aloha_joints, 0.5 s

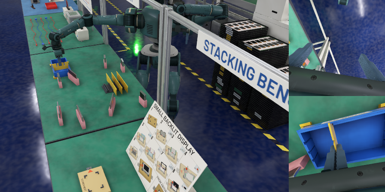R joints 110 89 -120 59 -84 81 30, 325 -702 69, 0 1 -100, -87 -49 0, 2. L joints 125 37 -97 103 -59 98 -113, 395 132 312, 0 0 -100, 0 100 0, 110. Torso joints 347. Base. Camera 2016 112 960, -83 -9 -55, -12 99 0
[2.184, 0.641, -1.687, 1.806, -1.035, 1.704, -1.969, 1.00, 1.919, 1.545, -2.102, 1.034, -1.464, 1.422, 0.532, 0.02, 0.347, 0.000, 0.000, 0.000]

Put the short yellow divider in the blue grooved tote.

[2.184, 0.642, -1.687, 1.806, -1.035, 1.704, -1.969, 1.00, 1.883, 1.536, -2.120, 1.027, -1.433, 1.377, 0.527, 0.00, 0.347, 0.000, 0.000, 0.000]
